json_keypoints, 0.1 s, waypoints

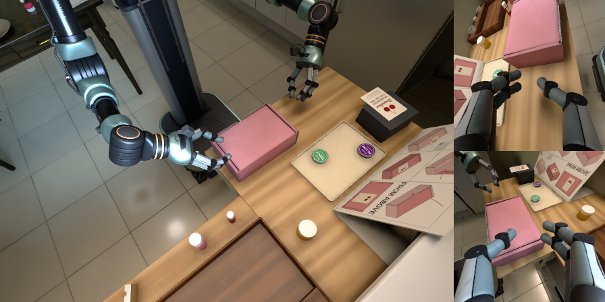R 551 -139 166, 31 79 -53, 93 -37 0, 41, tips 0 -30 145, 12 29 146, -12 26 147. L 506 184 99, 36 -68 -64, -87 1 -49, 25, tips 0 21 145, 12 -21 147, -12 -20 147. Base. Camera 858 -267 731, -45 21 -87, 58 80 -11
{"right": {"points": [513.1, -233.9, 229.3, 522.2, -128.0, 165.8, 578.9, -150.6, 165.5], "thumb": [0.0, -30.4, 145.5], "index": [11.5, 29.4, 146.3], "middle": [-11.5, 26.1, 146.9]}, "left": {"points": [463.3, 265.3, 176.2, 486.9, 184.2, 88.1, 525.7, 183.9, 110.0], "thumb": [0.0, 20.9, 145.5], "index": [11.5, -21.0, 146.8], "middle": [-11.5, -20.4, 146.5]}, "base": [0.0, 0.0, 0.000]}

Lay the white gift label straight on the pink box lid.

{"right": {"points": [512.7, -232.8, 229.1, 525.9, -128.9, 165.1, 574.4, -148.1, 165.1], "thumb": [0.0, -25.4, 145.5], "index": [11.5, 25.4, 146.3], "middle": [-11.5, 20.2, 146.9]}, "left": {"points": [454.2, 282.5, 165.4, 494.9, 200.1, 87.0, 517.2, 199.3, 104.4], "thumb": [0.0, 14.4, 143.9], "index": [11.5, -15.6, 144.9], "middle": [-11.5, -14.7, 144.5]}, "base": [-0.3, 0.0, 0.001]}
